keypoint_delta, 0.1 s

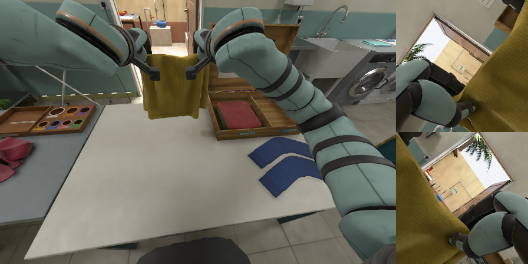R 9 143 416, -8 79 61, -32 -60 73, 2, tips 14 36 103, 18 50 105, 5 50 105. L -139 143 397, -8 79 61, -10 60 -79, 2, tips 15 -36 102, 18 -51 106, 6 -50 105. Base. Head -9 37. Camera 1314, 2 74 67, 100 -3 0

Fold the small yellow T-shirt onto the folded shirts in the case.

R505500501497498503500503496t505534477i498473485m500485492 L505500501499496503498502496t505466477i499529484m498515492 B499455499 E499500
